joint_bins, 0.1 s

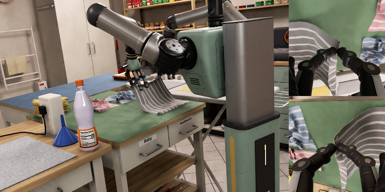R joints 124 25 -121 92 -56 23 -35, 630 -94 1026, 21 20 -96, -93 -26 -26, 0, tips 0 -10 145, 23 84 142, 0 7 147, -23 84 142. L joints 130 31 -121 111 -62 13 2, 563 140 1022, 28 -6 -96, 93 25 26, 0, tips 0 10 146, 23 -85 141, 0 -8 148, -23 -84 142. Torso joints 685. Base. Camera -897 942 1347, 84 -50 -24, -53 -84 -10

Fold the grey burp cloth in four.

125 125 127 122 129 129 126 0 128 128 128 128 128 128 128 128 128 128 128 128 126 127 126 123 130 127 124 0 128 128 128 128 128 128 128 128 128 128 128 128 128 128 128 128
